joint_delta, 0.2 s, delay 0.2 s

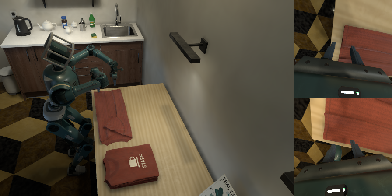R joints 101 -8 -103 98 -81 74 77, 298 124 99, 0 1 -100, 46 -89 -1, 47. L joints 96 45 -103 98 -86 80 52, 479 210 98, 0 0 -100, -1 -100 0, 47. Torso joints 357. Base. Camera 304 -1548 1318, 22 75 -62, 97 -24 5

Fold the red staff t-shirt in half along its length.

R484423484402504495646500 L481474497483488483511500
